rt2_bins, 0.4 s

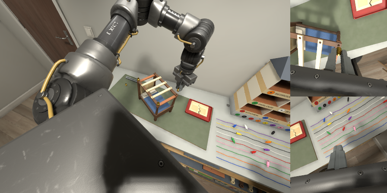R 488 -321 1095, 57 6 -82, 9 -100 -1, 0. L 517 204 1087, 0 0 -100, -21 -98 0, 13. Base. Head 46 53. Camera 102 53 1532, 42 43 -80, 72 -69 0

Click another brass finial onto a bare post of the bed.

0 128 128 128 128 128 128 255 126 128 115 129 129 128 255 128 128 128 128 128
